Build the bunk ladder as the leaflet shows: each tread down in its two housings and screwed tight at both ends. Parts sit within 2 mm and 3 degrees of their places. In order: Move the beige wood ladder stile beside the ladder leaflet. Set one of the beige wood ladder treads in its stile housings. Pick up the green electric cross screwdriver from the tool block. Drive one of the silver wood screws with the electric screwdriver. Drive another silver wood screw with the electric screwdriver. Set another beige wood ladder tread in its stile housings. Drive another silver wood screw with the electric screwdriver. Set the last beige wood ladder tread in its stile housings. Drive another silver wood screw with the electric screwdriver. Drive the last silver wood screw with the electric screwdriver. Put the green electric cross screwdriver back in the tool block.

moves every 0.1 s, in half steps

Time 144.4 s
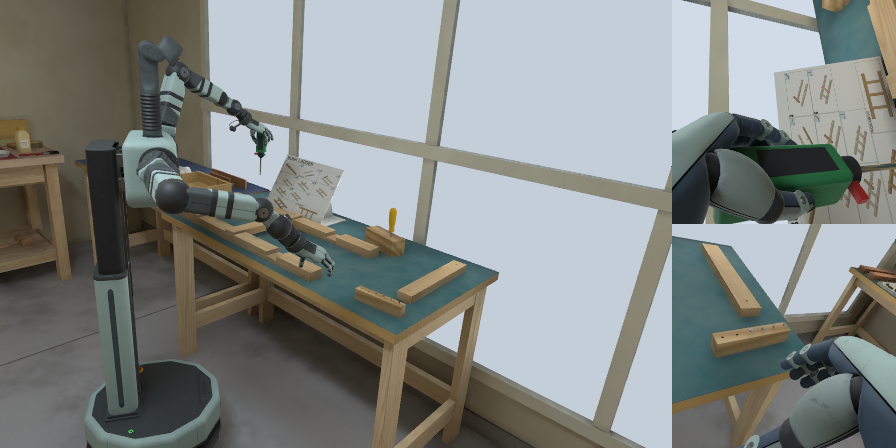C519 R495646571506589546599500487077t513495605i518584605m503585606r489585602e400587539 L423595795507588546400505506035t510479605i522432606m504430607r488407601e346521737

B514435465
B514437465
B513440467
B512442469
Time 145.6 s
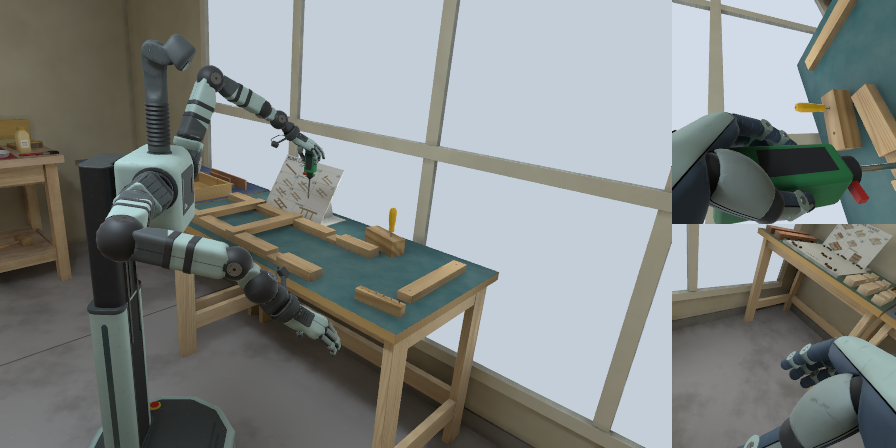C519 R498646476517589543593500464077t513495605i518584605m503584606r489585602e398587466 L481595711518588543405505530035t510479605i522432606m504430607r488407601e393521671

B506476487
B504481489
B503485492
B502490495
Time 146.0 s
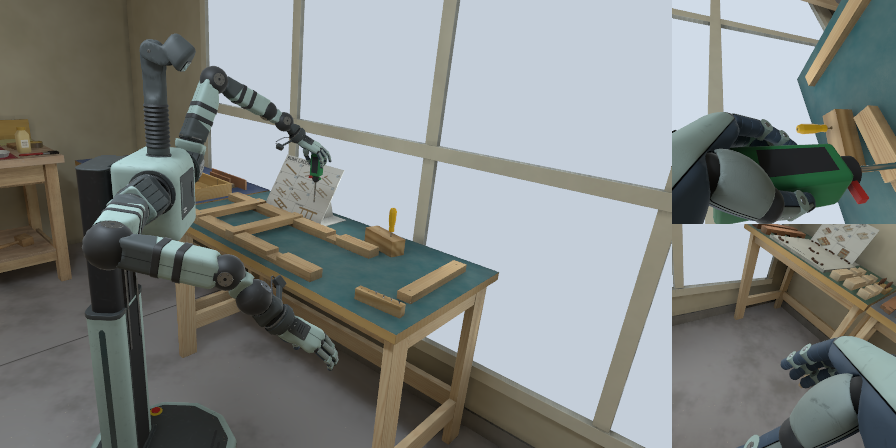C519 R497646465518589543592500461077t513495605i518584605m503585606r489585602e396587456 L487595701519588543405505532035t510479605i522432606m504430607r488407601e399521662

B501495497
hold
hold
hold
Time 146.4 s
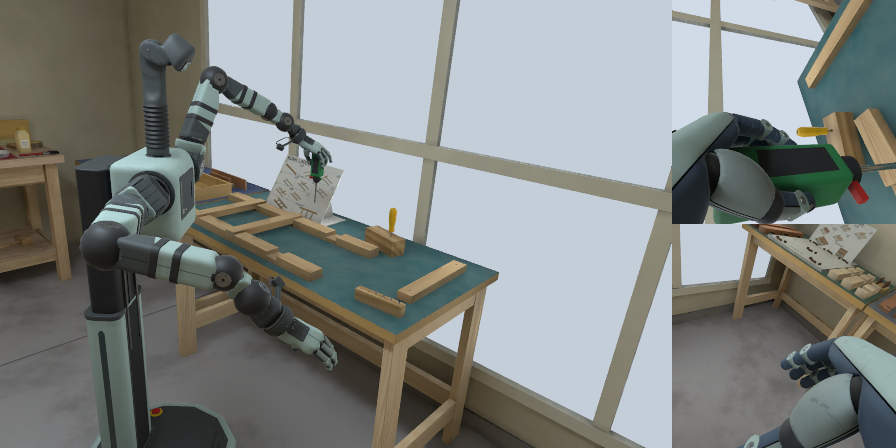C519 R496646465519589542592499461077t513495605i518584605m503584606r489585602e396587455 L487595700519588543406505533035t510479605i522432606m504430607r488407601e399521660

hold
hold
L519496457500506500500e522498477
L539498420500512500500e534496461
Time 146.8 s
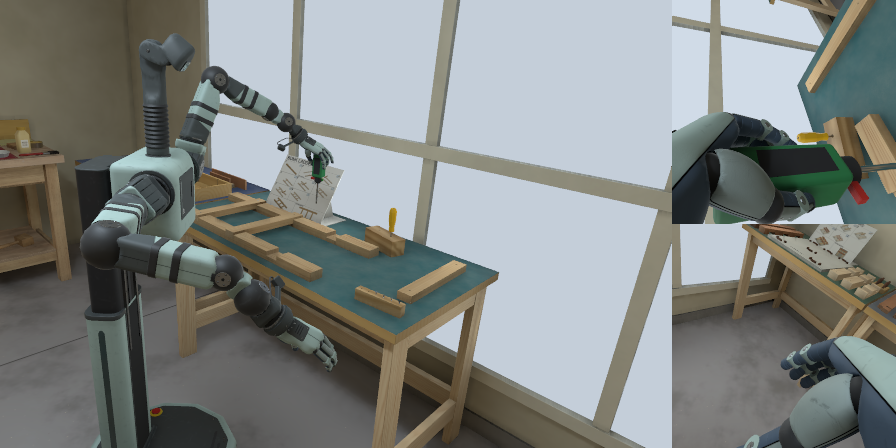C519 R496646465519589542592499461077t513495605i518584605m503584606r489585602e396587455 L490595695520588542407505535035t509479605i522432606m504430607r488407601e401521658

L550498400500516500500
L552498399499516498500
L550498402499516498500
L547498405499516498500
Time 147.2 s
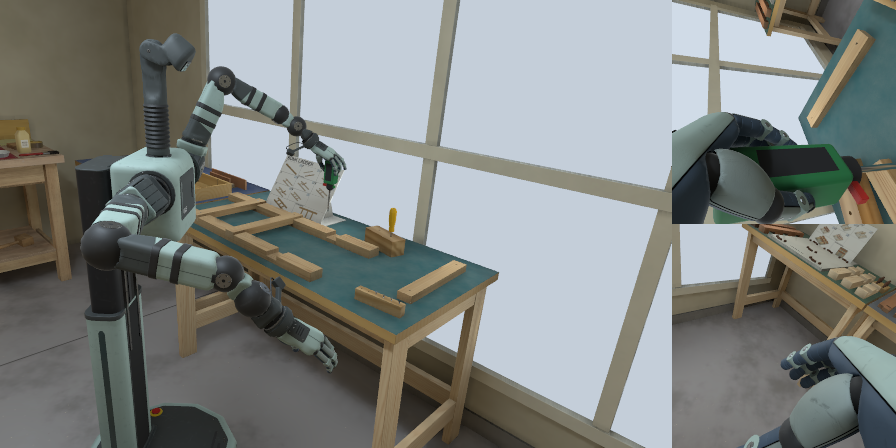C519 R496646464519589542592500461077t513495605i518584605m503585606r489585602e396587455 L502595673525588539411505546035t509479605i522432606m504430607r488407601e408521650

L547498405499516498500
L548498402499516498500
L550500402500516500500
L549500404500514500500
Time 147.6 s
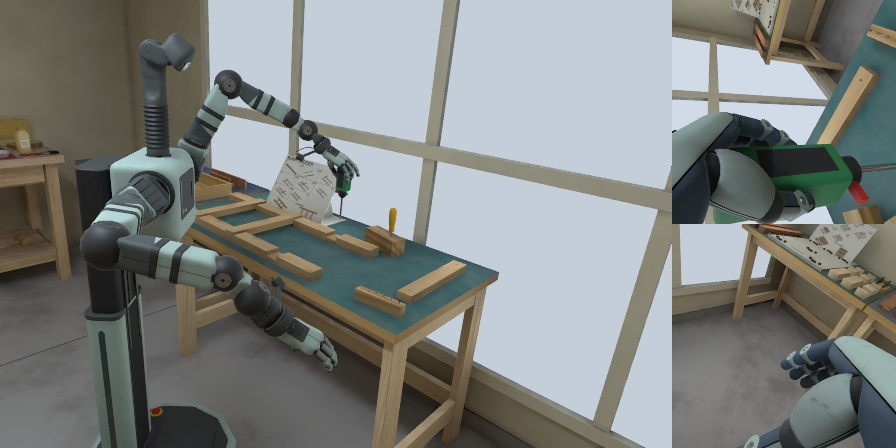C519 R496646464519589542592499461077t513495605i518584605m503584606r489585602e396587455 L513595652530588537417505555035t509479605i522432606m504430607r488407601e415523642

L549502404498514499500
L547504405498516499500
L548506407499516498500
L549508404499516498500
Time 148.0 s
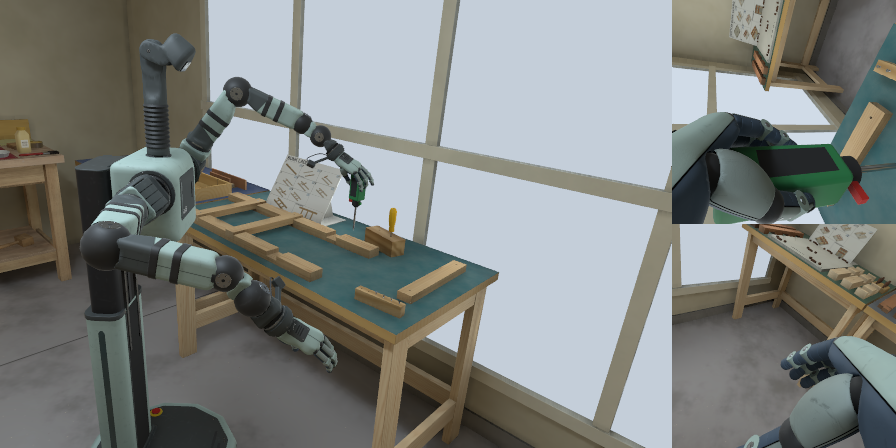C519 R496646464519589542592499461077t513495605i518584605m503584606r489585602e396587455 L524597632534588533424506564035t509479605i522432606m504430607r488407601e423527634

L549508404499516498500
L548508402499516498500
L547508405499514498500
L546508409499514498500
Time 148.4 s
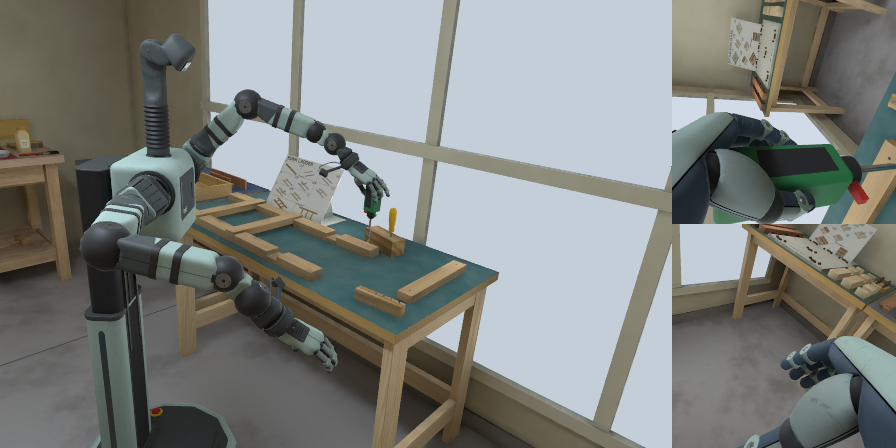C519 R496646464519589542592500461077t513495605i518584605m503584606r489585602e396587455 L536599611538588529431506572035t509479605i522432606m505430607r488407601e433536626

L540518417499514498500
R497496503 L533534430499512498500
L521558452499508498500
L512578476498504499500
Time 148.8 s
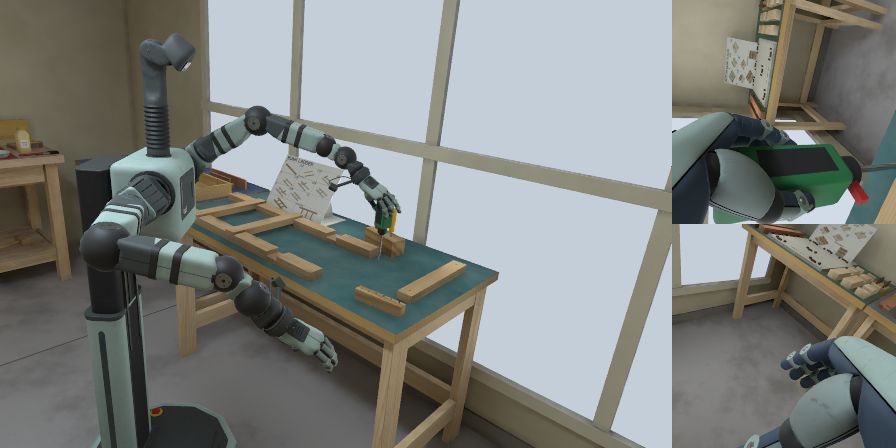C519 R496646464519589543592500461077t513495605i518584605m503584606r489585602e396587455 L543609597540588526436506577035t509479605i522432606m505430607r488407601e441547621

L502596491
L498600501499502498500
L495592504
L497572503
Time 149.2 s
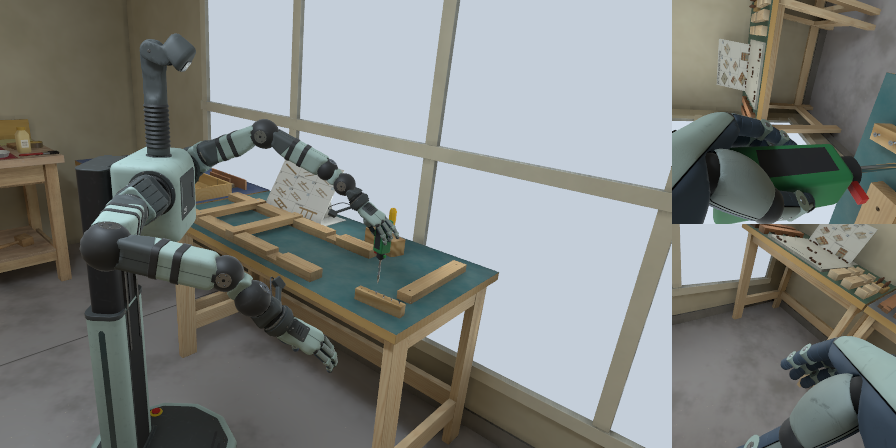C519 R496646464519589542592500461077t513495605i518584605m503584606r489585602e395587455 L543629597540588525437507578035t509479605i522432606m505430607r488407601e447556619

L496540501
L494510502
L494494502
hold
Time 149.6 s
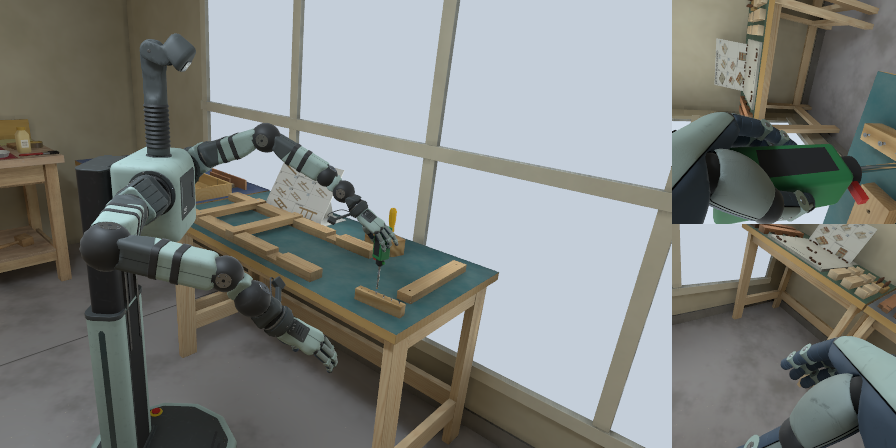C519 R496646464519589543592500461077t513495605i518584605m503584606r489585602e395587455 L543633597541588525437507578035t509479605i522432606m505430607r488407601e448559619

hold
hold
L499498502
hold
L499496502
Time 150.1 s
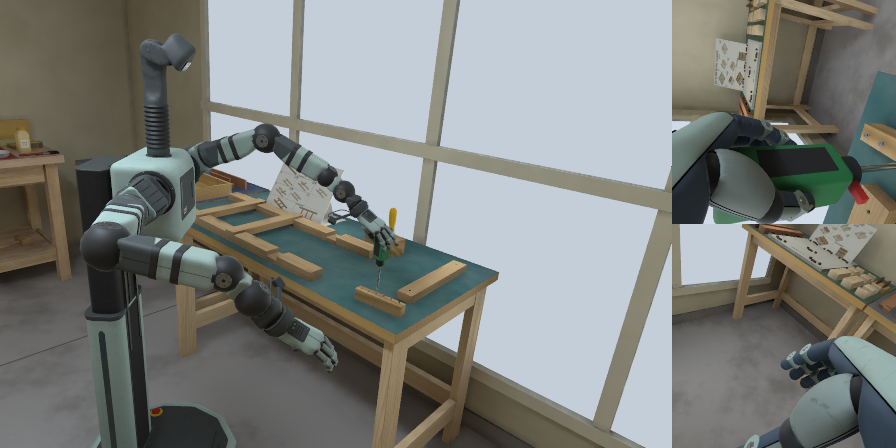C519 R496646464519589543592500461077t513495605i518584605m503585606r489585602e396587455 L544633597541588525437507578035t509479605i522432606m505430607r488407601e448560619

hold
hold
hold
L493500506
L492504509499498498500
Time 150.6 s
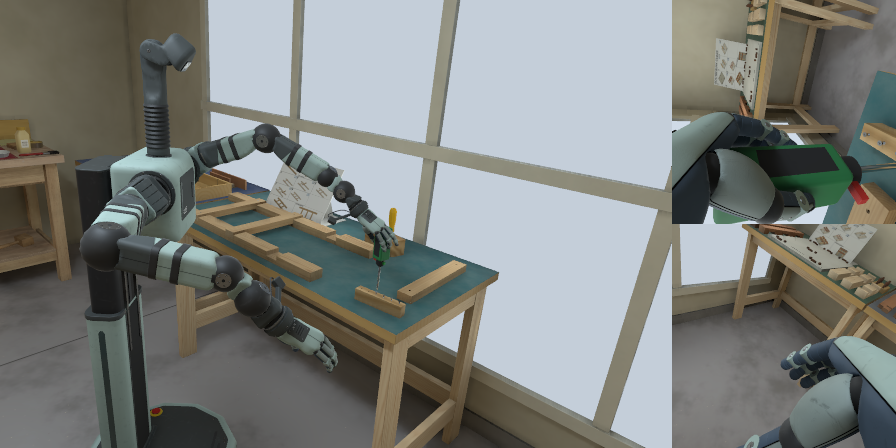C519 R496646464519589543592500461077t513495605i518584605m503584606r489585602e395587455 L543634597541588525437507578035t509479605i522432606m505430607r488407601e448560619

L492506509
L493506506
L495504504
L497500503
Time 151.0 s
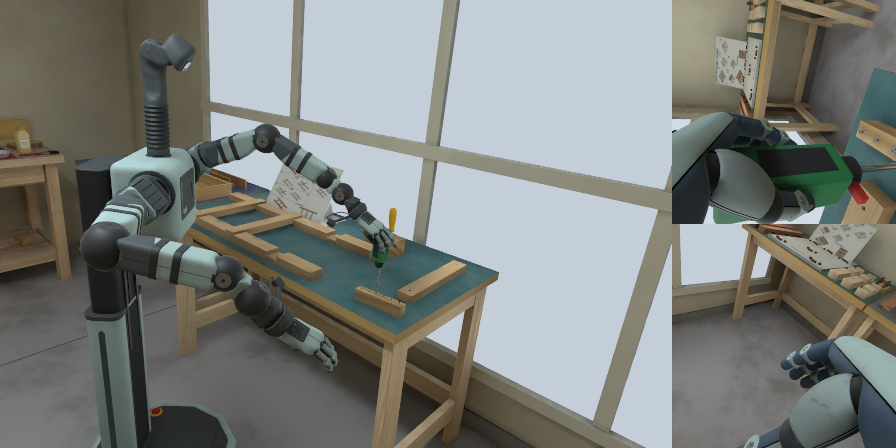C519 R496646464519589543592500461077t513495605i518584605m503584606r489585602e395587455 L543635598541588525437507577035t509479605i522432606m505430607r488407601e448560619

hold
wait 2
L497500503
L498506501
L498512501
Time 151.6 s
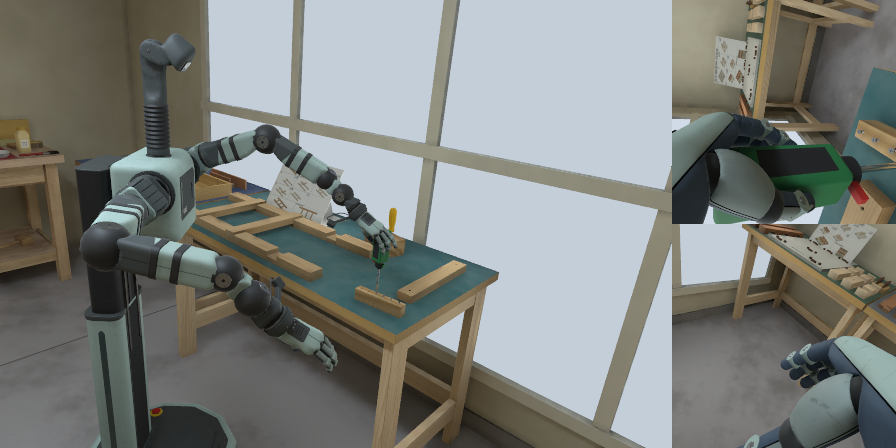C519 R496646464519589543592499461077t513495605i518584605m503584606r489585602e395587455 L543636598541588525437507577035t509479605i522432606m505430607r488407601e449561619

L496508501
Lt507464485
L497506503t508464485
Lt508464485
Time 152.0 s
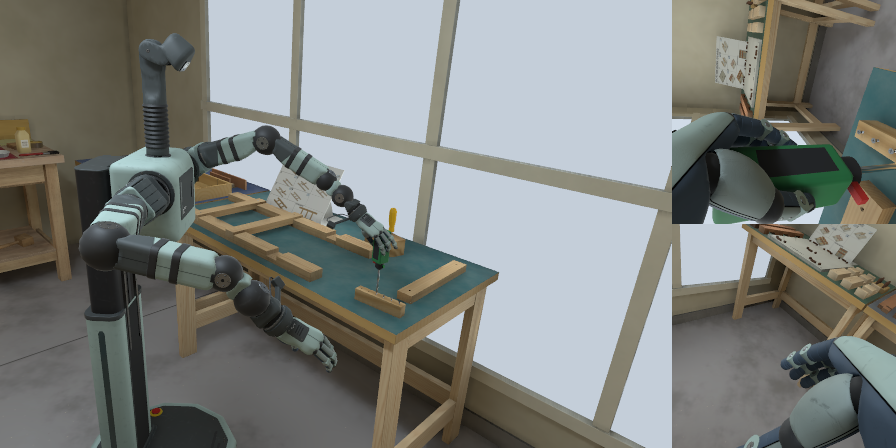C519 R496646464519589543592499461077t513495605i518584605m503584606r489585602e396587455 L543637598542587525437508577036t510479606i522432606m504430607r488407601e449561619

L499502502
L499498502
L497498503
L495498504
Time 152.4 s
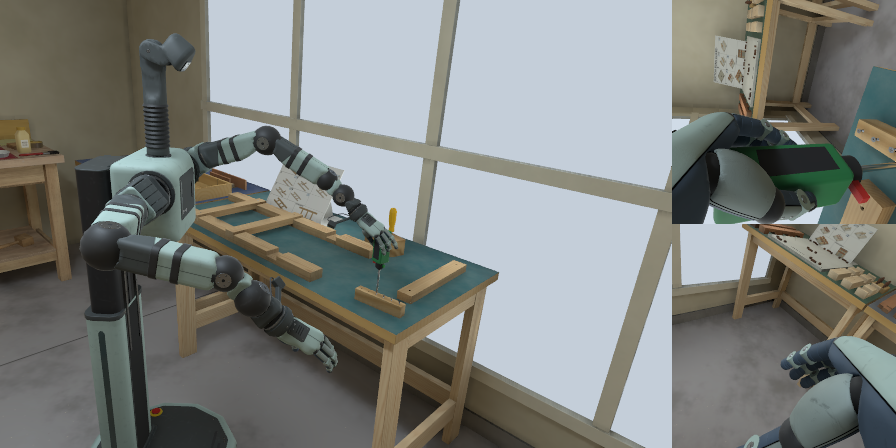C519 R496646464519589542592500461077t513495605i518584605m503584606r489585602e396587455 L544636598541588526437507577036t511479606i522432606m504430607r488407601e449561619

L492498502
L492498500
L495496497
L499496498
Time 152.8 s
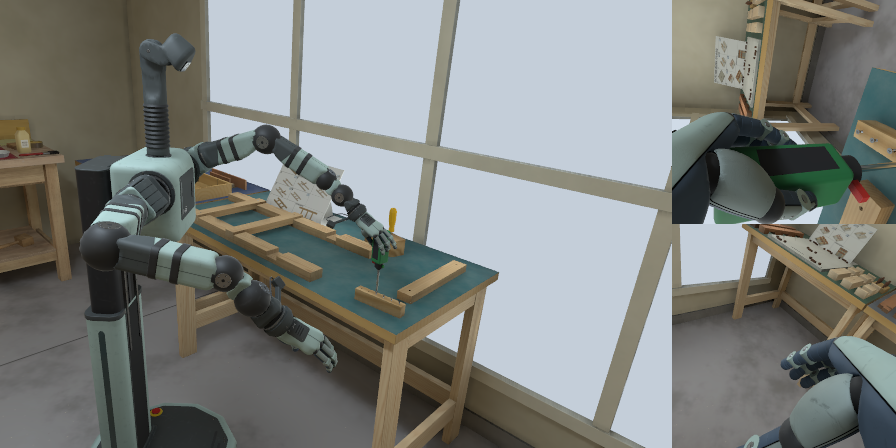C519 R496646464519589542592499461077t513495605i518584605m503584606r489585602e396587455 L543636598541588526437507577036t511479606i522432606m504430607r488407601e448561619

L500494500
L499488502
L497474503
L497458503
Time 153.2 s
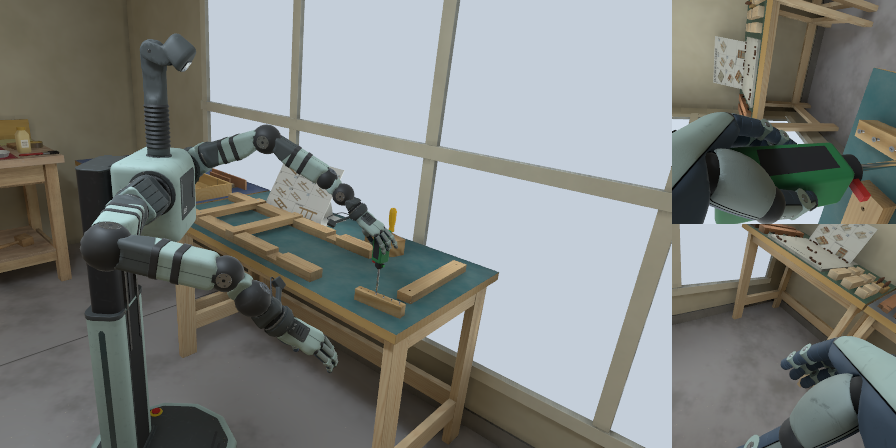C519 R497646464519589543592500461077t513495605i518584605m503585606r489585602e396587455 L543635598541588526437507577036t512479606i522432606m505430607r488407601e448560619

L495444504
L493434506t504464485
L481438520t503464484
L464448540500498500500
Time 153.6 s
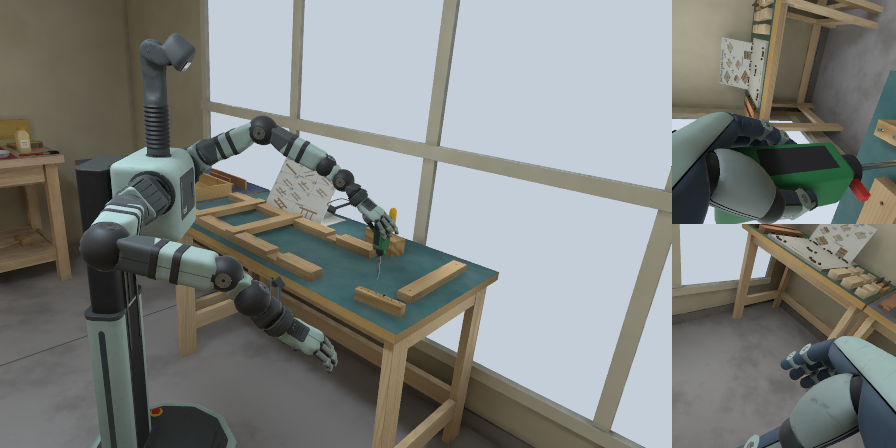C519 R496646464519589543592500461077t513495605i518584605m503584606r489585602e395587455 L542623599541588525437507577036t512479606i522432606m505430607r488407601e445552620

L446468566500496500500t502463484
L431486583500494500500
L423496592498492501500
L422498590500492500500
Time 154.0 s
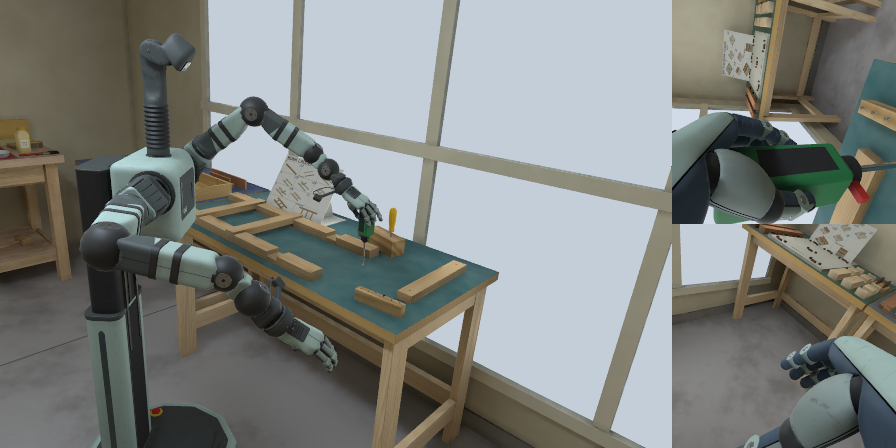C519 R496646464519589543592499461077t513495605i518584605m503584606r489585602e396587455 L529619615540588527434508574035t510479605i522432606m505430607r488407601e436539627

L424498589500494500500
L424498589500494500500e465466550
L424496589500494500500
L424496589500492500500
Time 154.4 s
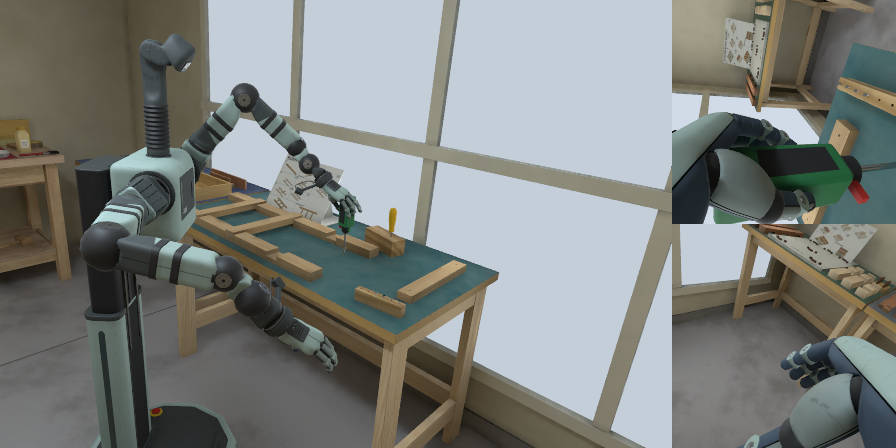C519 R496646464519589543592500461077t513495605i518584605m503584606r489585602e396587455 L513620633539588528430508571035t510479605i522432606m505430607r488407601e428531637

L423496592500492500500
L427498584500494500500
L453498553
hold
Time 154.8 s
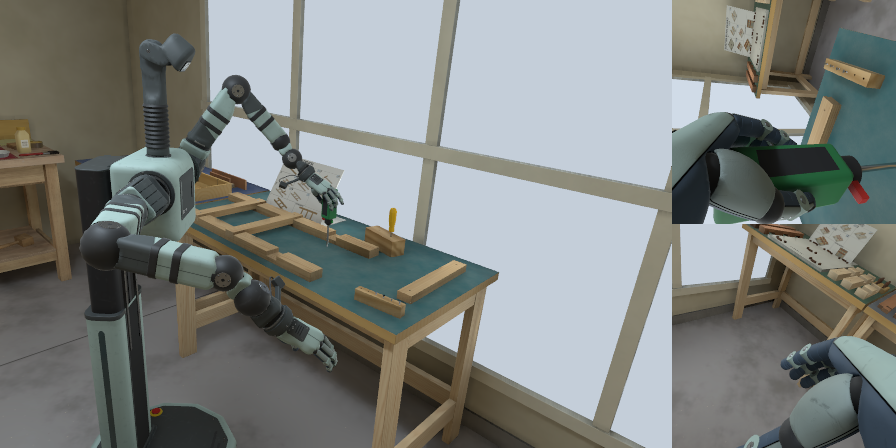C519 R496646464519589542592499461077t513495605i518584605m503584606r489585602e396587455 L500620649538587530428508568035t510479605i522432606m505430607r488407601e420526646

hold
hold
hold
hold
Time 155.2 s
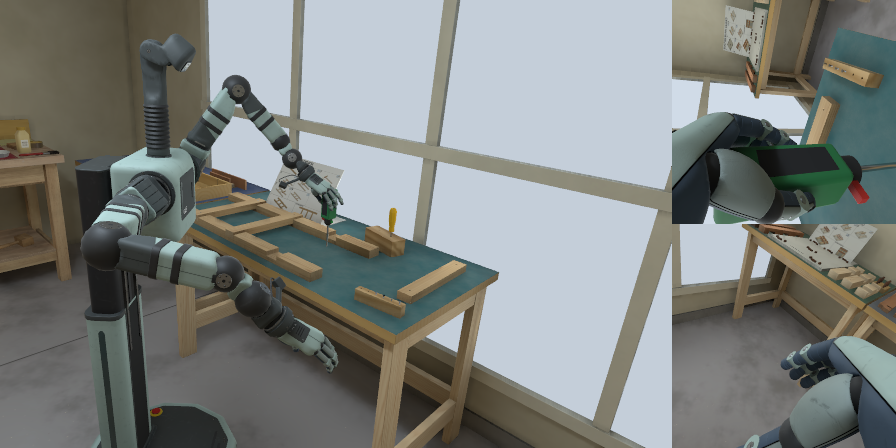C519 R497646464518589543592500461077t513495605i518584605m503584606r489585602e396587455 L500620649538588530428508569035t510479605i522432606m505430607r488407601e420526646

L524498470500502500500
L555500434500504500500
L571502410500506500500
L571502408500506500500
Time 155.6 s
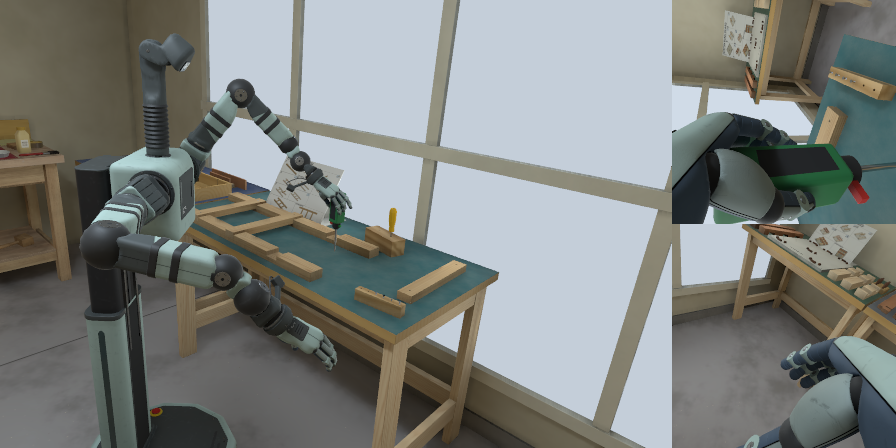C519 R496646464519589542592499461077t513495605i518584605m503584606r489585602e396587455 L509620638538588529429507570035t510479605i522432606m505430607r488407601e426530639

L568500413500506500500
L566500418500506500500
L566500418500508500500
L567500416499508498500
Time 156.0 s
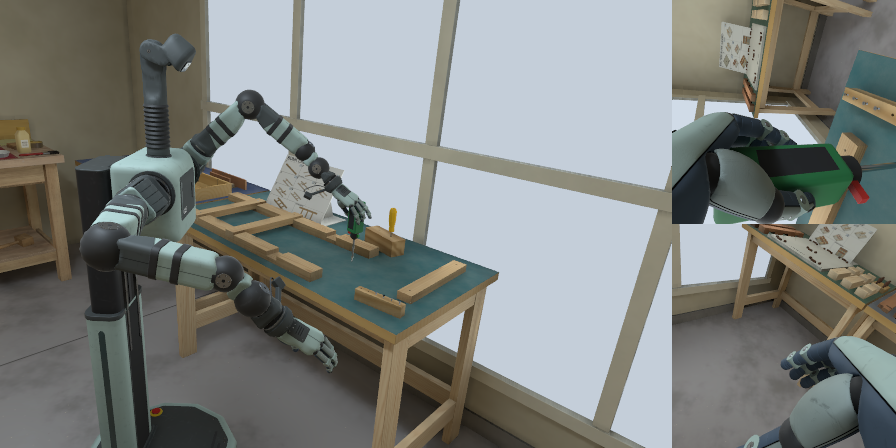C519 R496646464519589542592499461077t513495605i518584605m503585606r489585602e396587455 L525621619539588528433506574035t510479605i522432606m505430607r488407601e435537629

L568500413499506498500
L567502416500506500500
L559514424500506500500
L547528440499504498500
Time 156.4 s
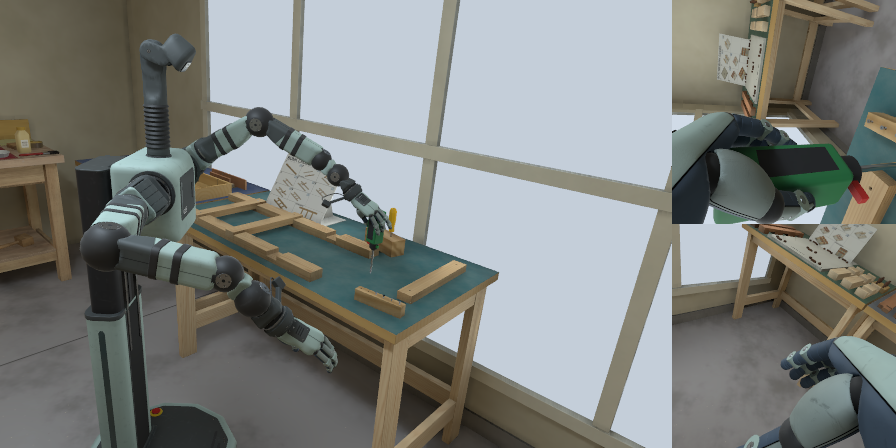C519 R496646464519589543592500461077t513495605i518584605m503584606r489585602e396587455 L539623601539588526436506576035t510479605i522432606m505430607r488407601e443550621

L524546468
L507554494
L497538503499502498500
L495510504
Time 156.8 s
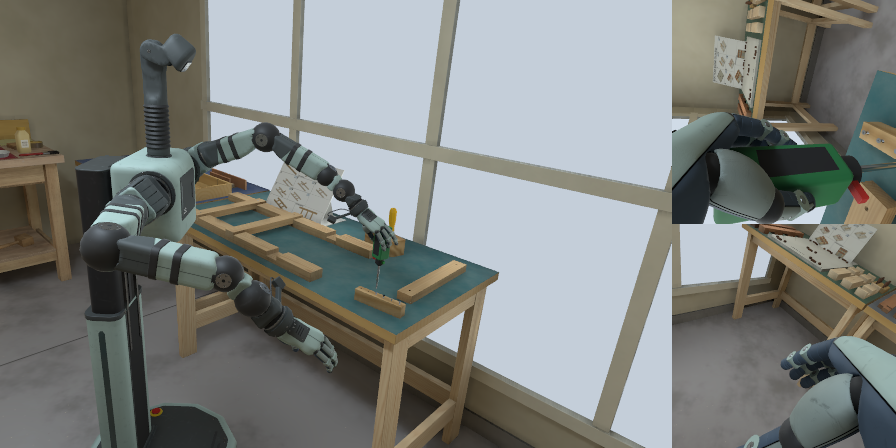C519 R496646464519589542592500461077t513495605i518584605m503584606r489585602e395587455 L543633597540588526437506577035t510479605i522432606m505430607r488407601e448559619

hold
hold
L496496501
hold
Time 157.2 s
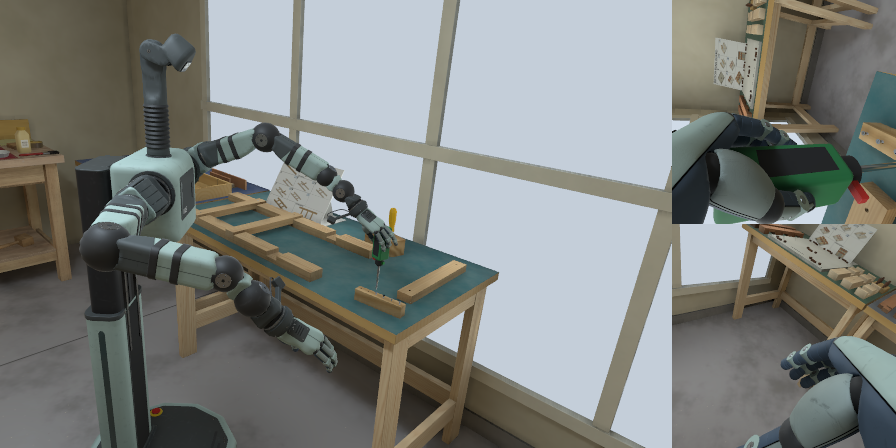C519 R496646464519589543592500461077t513495605i518584605m503584606r489585602e395587455 L543633597540588525437506577035t510479605i522432606m505430607r488407601e448559619

L497500503499500498500
L497502503501500496500
L497506503
L496506501
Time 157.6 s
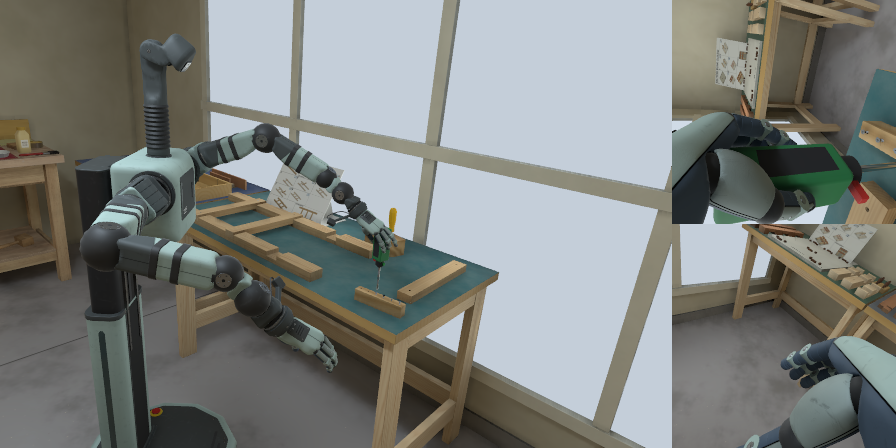C519 R496646464519589542592500461077t513495605i518584605m503585606r489585602e395587455 L543634597542587526437507577035t510479605i522432606m505430607r488407601e448559619

L496504501
hold
L497498503
hold
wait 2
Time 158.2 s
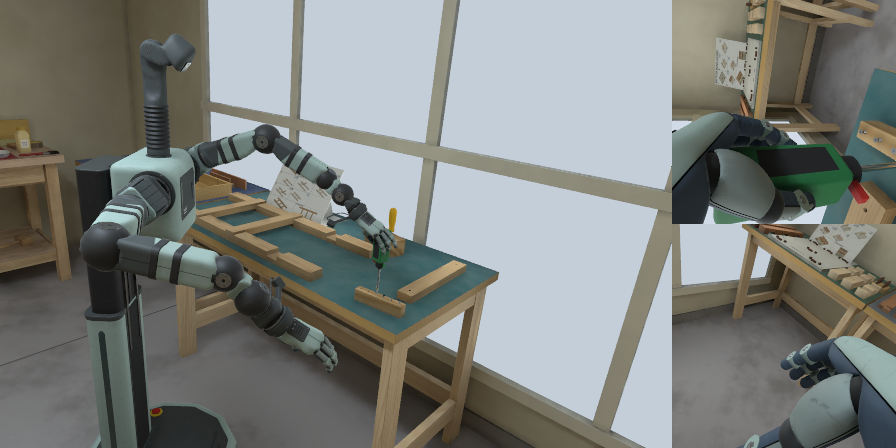C519 R496646464519589542592500461077t513495605i518584605m503584606r489585602e395587455 L543635597542587526437507577035t510479605i522432606m505430607r488407601e448560619

L494500502
L494506502
L496512501
L496510501t507464485
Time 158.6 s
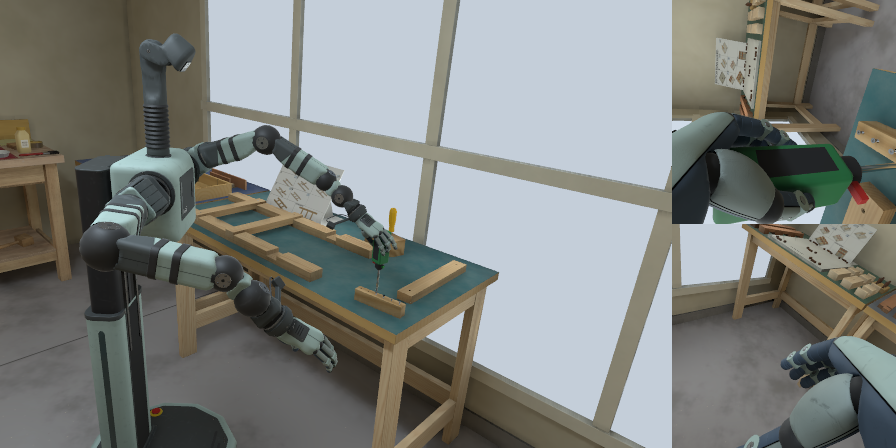C519 R496646464519589543592499461077t513495605i518584605m503584606r489585602e395587455 L543637597542587526437507577035t509479605i522432606m505430607r488407601e449561619

L497506503500498500500
Lt508464485
L497506503
L497502503
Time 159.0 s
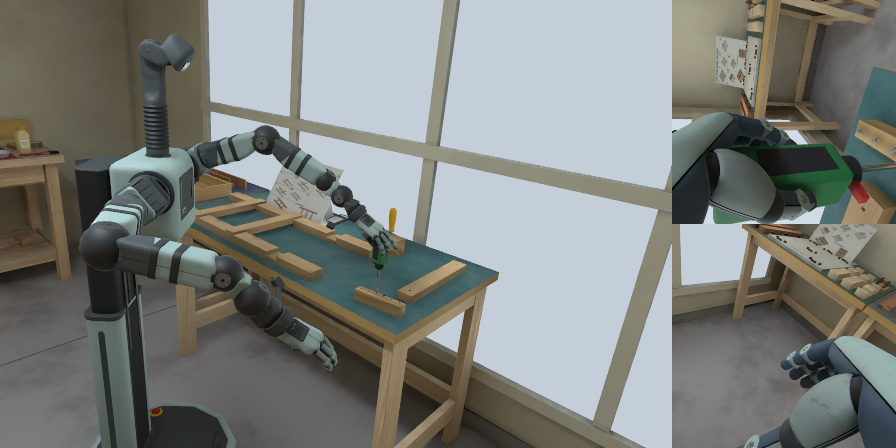C519 R496646464519589543592499461077t513495605i518584605m503585606r489585602e396587455 L543637597542587526436507577036t511479606i522432606m504430607r488407601e449561619

L495498504t506464484
L496498501
L496498501
hold
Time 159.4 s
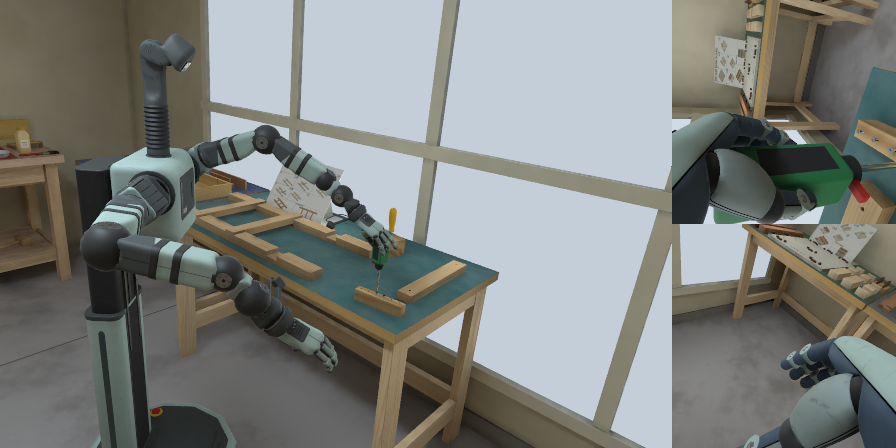C519 R496646464519589543592500461077t513495605i518584605m503585606r489585602e396587455 L543636597542587527436507577036t511479606i522432606m504430607r488407601e448561618

hold
L499498502
L501498502498500501500
L499496504
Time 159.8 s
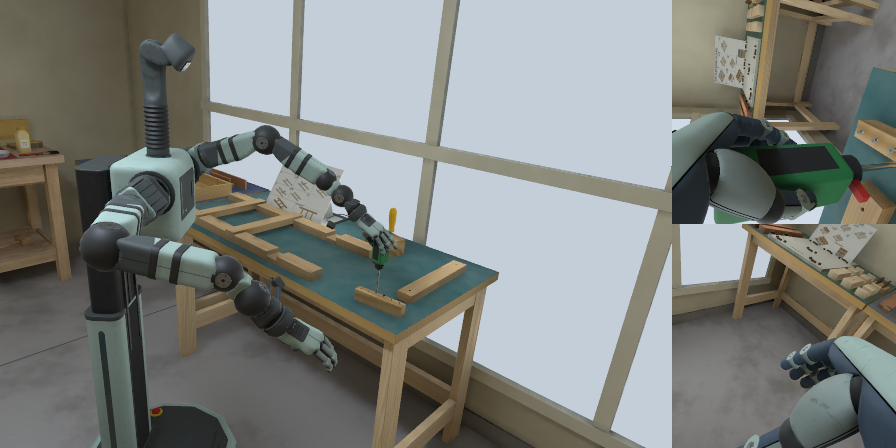C519 R496646464519589543592499461077t513495605i518584605m503584606r489585602e396587455 L543636597541587526436507577036t511479605i522432606m505430607r488407601e448561619

L495496504
L494496502
L496496499
L498494499
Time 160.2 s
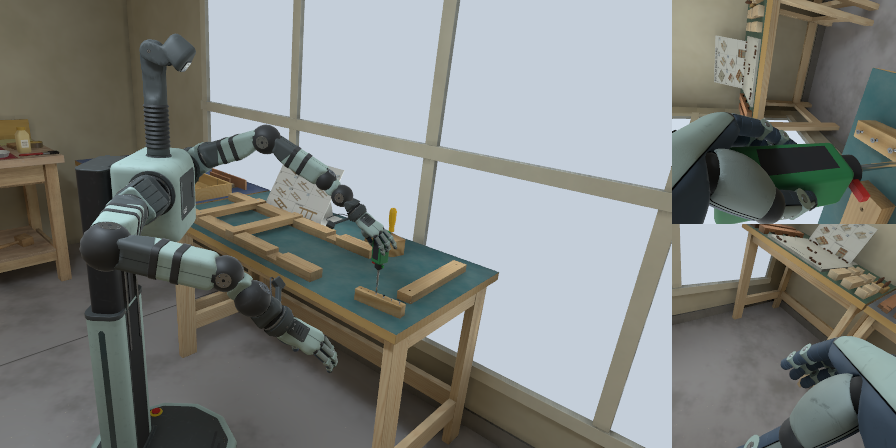C519 R496646464519589542592500461077t513495605i518584605m503585606r489585602e396587455 L543636597541587526436507577036t512479605i522431606m505430607r488407601e448560619

L498490501
L497482503
L497474503
L497468503t504464484
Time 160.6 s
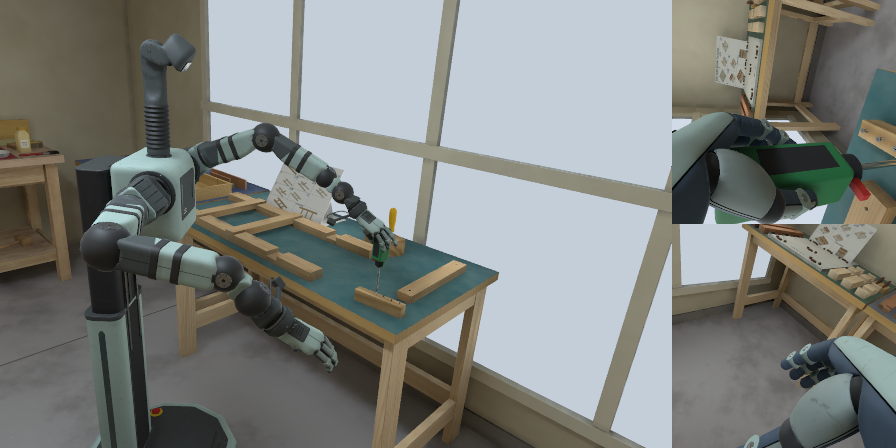C519 R496646464519589543592500461077t513495605i518584605m503584606r489585602e395587455 L543633597541587526436507577036t512479605i522431606m505430607r488407601e448559619

L496462501
L496450501t503464484
L494448502t502464484
L497462503
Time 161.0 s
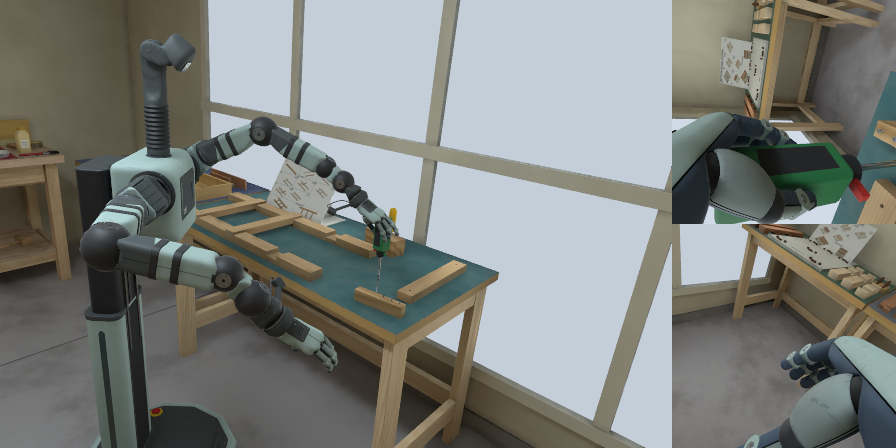C519 R496646464519589543592500461077t513495605i518584605m503584606r489585602e395587455 L543624597541587526436507577036t511479605i522431606m505430607r488407601e445554619

hold
hold
L497498503
L492494507
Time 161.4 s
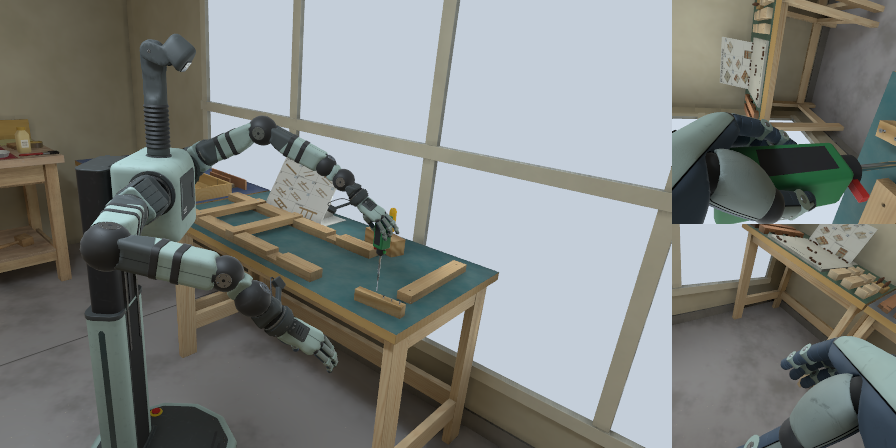C519 R497646464519589542592500461077t513495605i518584605m503584606r489585602e396587455 L543624597541587526436507577036t511479605i522431606m505430607r488407601e445554619

L471486527
L449478553
L430480573500498500500
L420490582
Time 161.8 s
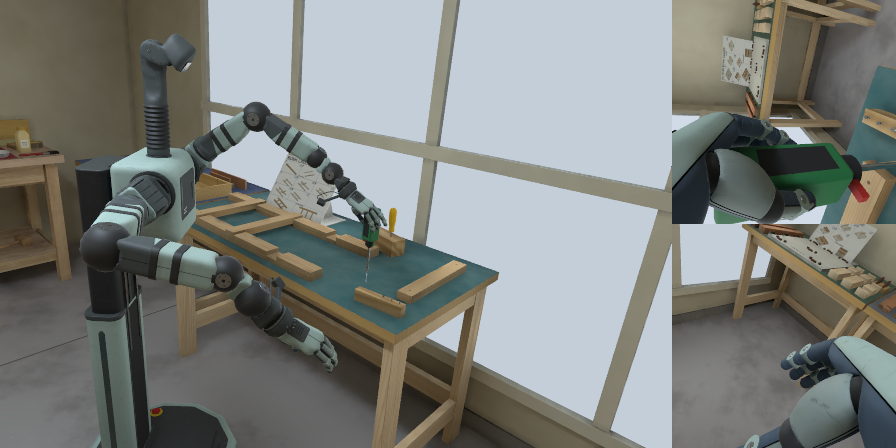C519 R496646464519589543592500461077t513495605i518584605m503584606r489585602e395587455 L532621608541587526436507576035t511479605i522431606m505430607r488407601e440544623

L417498587502498499500
L420498584502498499500
L419498584500496500500
L420496582
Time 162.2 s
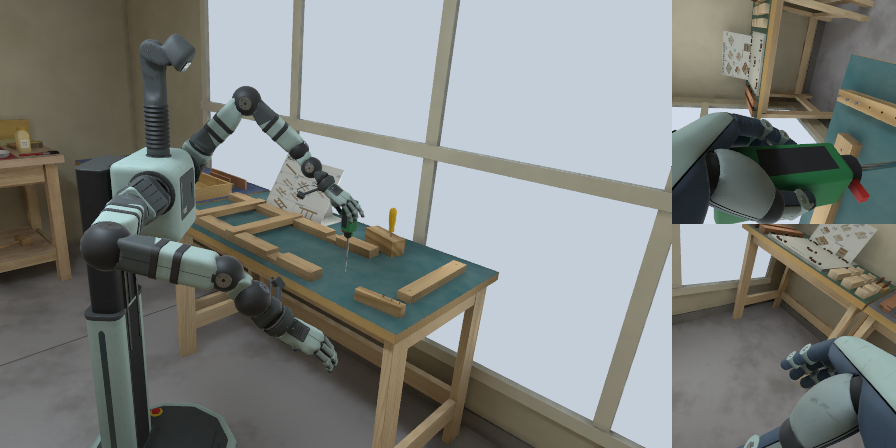C519 R496646464519589543592500461077t513495605i518584605m503585606r489585602e396587455 L515621626541587527435507575035t511479605i522431606m505430607r488407601e431533631

L419496584500498500500
L423496579502498499500
L448498551
L480498518
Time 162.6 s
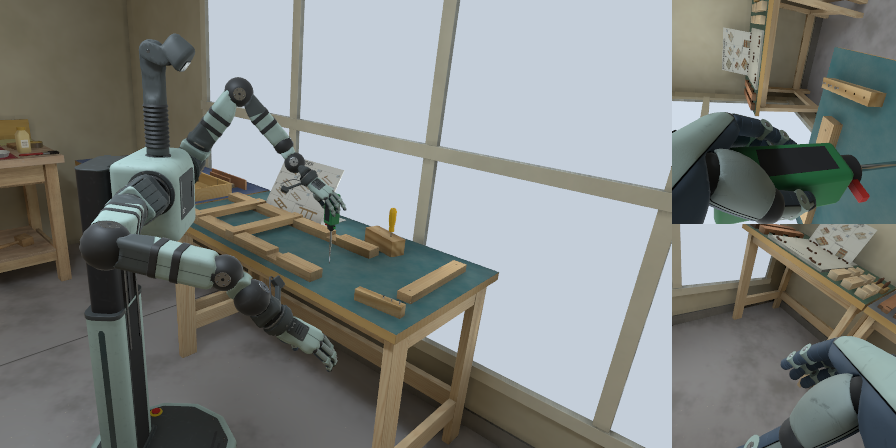C519 R496646465519589542592499461077t513495605i518584605m503584606r489585602e396587455 L502621639541587528434507575035t511479605i522431606m505430607r488407601e424528640

L498498501501500502500
hold
hold
B499500501
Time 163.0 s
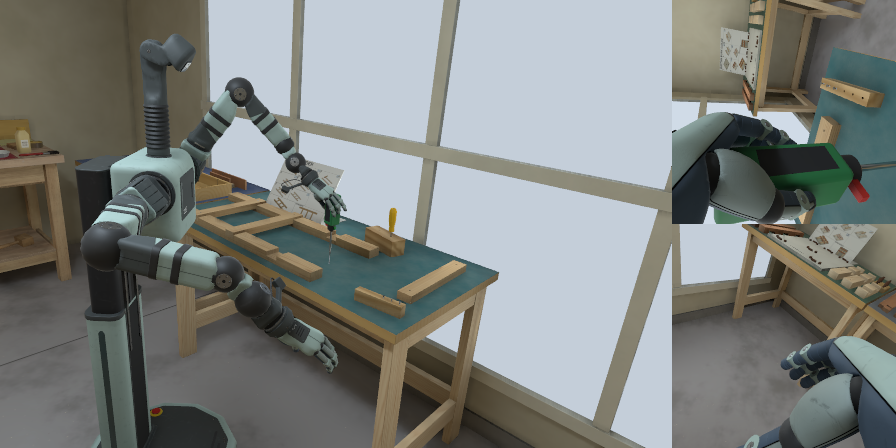C519 R497646464518589543592500461077t513495605i518584605m503585606r489585602e396587455 L503621638540587528434506575035t511479605i522431606m505430607r488407601e424528640

B495504508
B488510520
B479516535
B470522549
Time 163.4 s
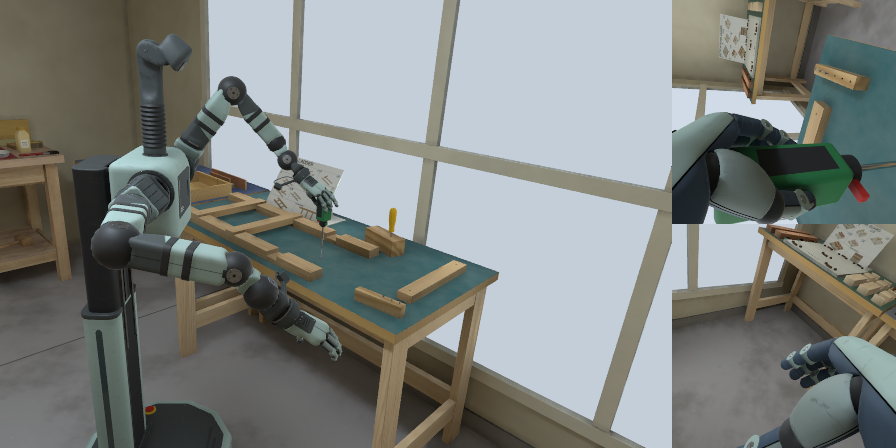C519 R499647478515589544595500467077t513495605i518584605m503584606r489585602e397587460 L493622652538587531429506570035t511479605i522431606m505430607r488407601e415528647

B463528561
B458531568
B454533574
B453534576
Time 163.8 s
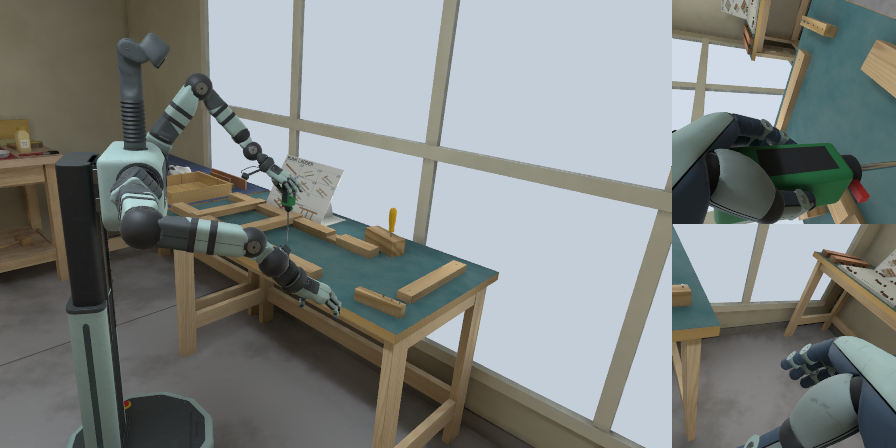C519 R497646520506589546599499487077t513495605i518584605m503584606r489585602e402587480 L456621690531587538416507554035t511479605i522431606m505430607r488407601e384528667

B454533574
B457531570
B462527562
B469523551
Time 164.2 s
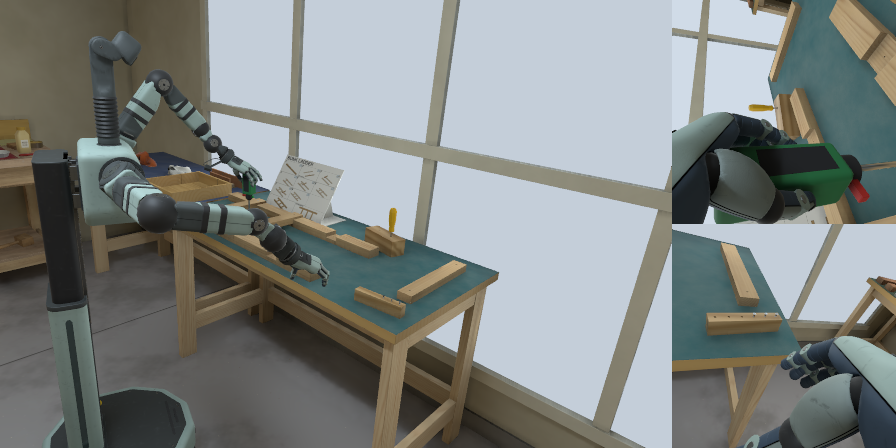C519 R488645559497589546600499507077t513495605i518584605m503584606r489585602e404587502 L414621717523587543407507536035t511479605i522431606m505430607r488407601e347528681

B477517538
B486511524
hold
hold
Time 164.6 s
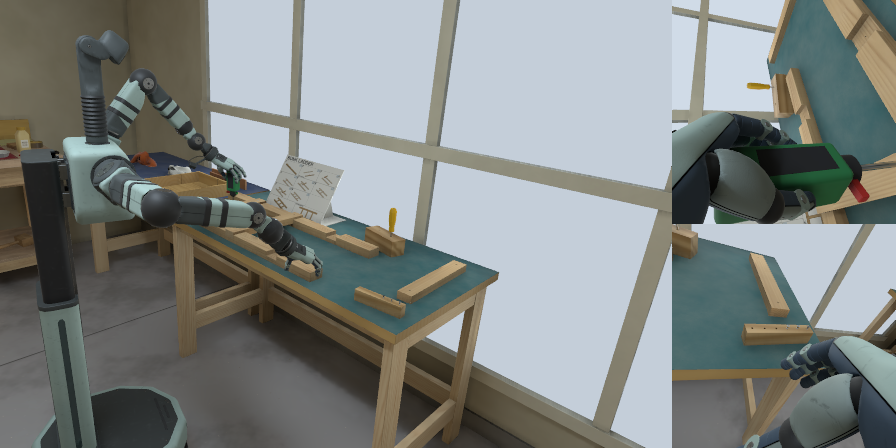C519 R484645570495589546599499513077t513495605i518584605m503584606r489585602e403586511 L401621723521587545405507531035t511479605i522431606m505430607r488407601e333528684

hold
hold
hold
hold
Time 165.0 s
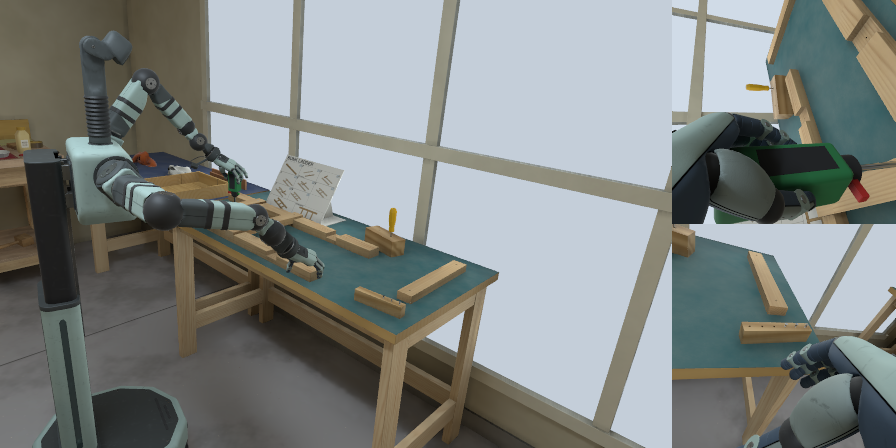C519 R485646569494589546599500513077t513495605i518584605m503584606r489585602e403587510 L402621723520587545405506531035t511479605i522431606m505430607r488407601e333528684

hold
hold
hold
hold
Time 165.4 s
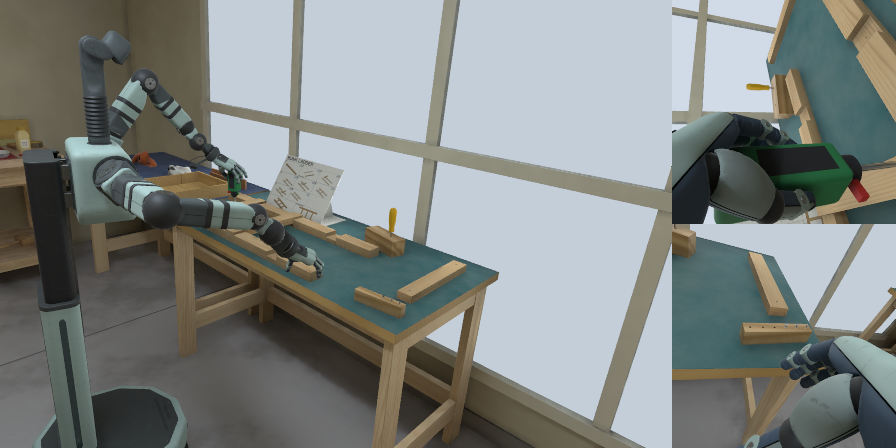C519 R485646570494589546599500513077t513495605i518584605m503584606r489585602e403587510 L402621723520587545405506531035t511479605i522431606m505430607r488407601e333528684

L496498501
L496504507500498500500
L500510515
L501510512498498499500
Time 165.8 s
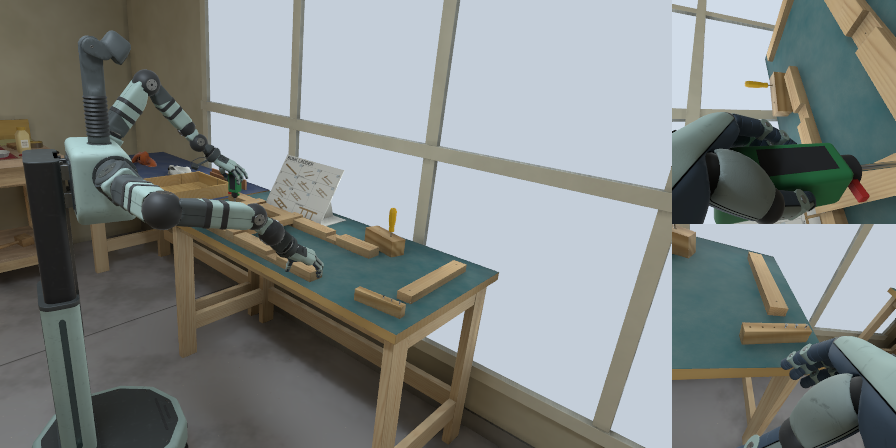C519 R485646569495589546599499513077t513495605i518584605m503584606r489585602e403587510 L403623725520587545405506530035t511479605i522431606m505430607r488407601e334529685

hold
hold
hold
hold
